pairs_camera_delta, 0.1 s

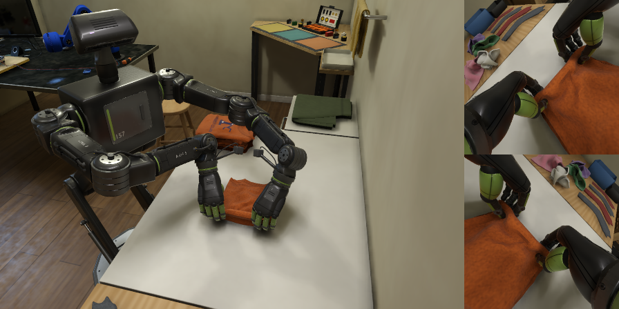R -35 182 1071, 14 75 64, 8 64 -77, 3, tips 18 43 122, 21 62 126, 5 59 125, -12 54 122, -27 56 109. L 90 200 1039, -3 73 68, 60 -53 59, 3, tips 18 -44 121, 20 -63 126, 5 -60 125, -13 -55 122, -28 -57 109. Base. Camera 776, -2 -83 -56

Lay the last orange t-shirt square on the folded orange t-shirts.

R: position x=+0 y=-16 z=-9 rotation rx=+0.0 ry=+0.0 rz=+0.1 grip=-3 thumb thumb_x=+1 thumb_y=+21 thumb_z=-10 index index_x=-1 index_y=-20 index_z=-8 middle middle_x=+0 middle_y=-8 middle_z=-3 ring ring_x=+0 ring_y=-1 ring_z=+0 little little_x=+0 little_y=+0 little_z=+0 | L: position x=+2 y=-17 z=-9 rotation rx=-0.1 ry=-0.4 rz=-0.2 grip=-3 thumb thumb_x=+1 thumb_y=-19 thumb_z=-9 index index_x=-1 index_y=+20 index_z=-7 middle middle_x=+0 middle_y=+8 middle_z=-3 ring ring_x=+0 ring_y=+1 ring_z=+0 little little_x=+0 little_y=+1 little_z=+0
